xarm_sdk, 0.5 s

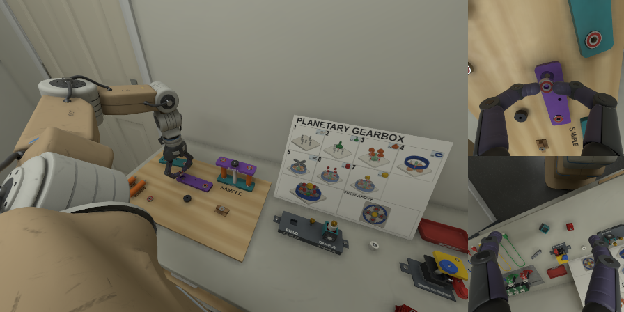R 337 -231 308, 0 0 -100, 0 100 0, 126, tips 0 -74 146, 0 74 147. L 272 590 43, 0 -1 -100, 98 21 -1, 15, tips 0 17 130, 0 -15 131. Base. Head 48 39. Camera 80 67 548, 52 58 -63, 75 -67 0
right.set_servo_cartesian([337.3, -230.5, 308.2, -180.0, -0.2, -180.0])
right.set_gripper_position(850)
right.move_thumb(0.0, -74.4, 146.1)
right.move_index(0.0, 73.6, 146.7)
left.set_servo_cartesian([271.6, 590.1, 43.4, -179.7, 0.3, 102.0])
left.set_gripper_position(103)
left.move_thumb(0.0, 16.9, 130.2)
left.move_index(0.0, -15.0, 130.7)
base.move(0.0, 0.0, 0.0)
head.move(48.2, 38.6)

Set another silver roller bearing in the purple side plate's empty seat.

right.set_servo_cartesian([337.2, -230.6, 308.2, -179.9, -0.1, -180.0])
left.set_servo_cartesian([272.2, 590.1, 34.2, -180.1, 0.3, 101.7])
left.set_gripper_position(3)
left.move_thumb(0.0, 8.2, 125.4)
left.move_index(0.0, -1.3, 122.8)
base.move(0.0, 0.1, 0.0)
